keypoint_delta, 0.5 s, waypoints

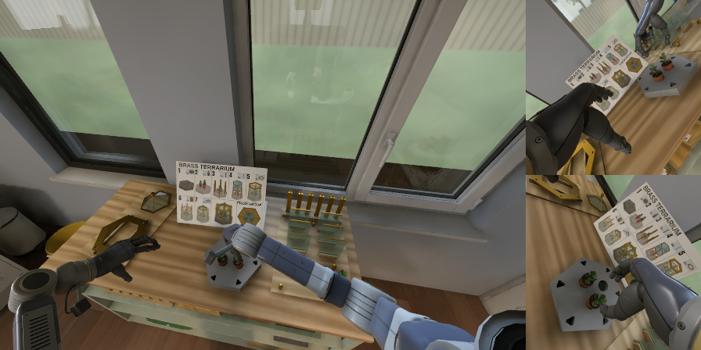R -103 654 354, -1 100 0, -51 0 86, 57, tips 15 10 125, 24 82 125, 7 83 125, -10 40 65, -21 39 58. L -388 628 294, 19 94 28, -54 34 -77, 96, tips 15 12 123, 21 -106 124, 4 -106 125, -13 -107 122, -28 -104 102. Base. Camera 802, 0 65 76, 100 0 0

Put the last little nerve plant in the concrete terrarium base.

R692490470504500496499501504t500500500i500500500m500500500r500500501l501500501 L501500500499499500499499500
